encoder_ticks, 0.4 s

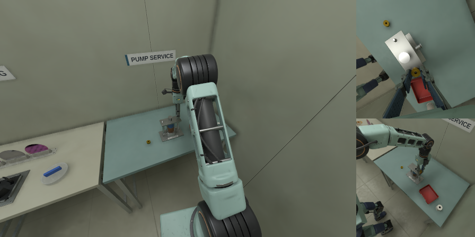R joints -6 41 -8 75 5 65 93, 618 6 173, -1 0 -100, 99 -10 -1, 27. Torso joints 397. Base. Camera 2 119 691, 74 -14 -66, -19 -98 0
1984,2511,1957,2903,2110,2787,3106,27,397,0,0,2048

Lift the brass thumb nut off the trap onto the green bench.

2060,2511,2081,2902,2021,2786,2576,12,397,0,0,2048
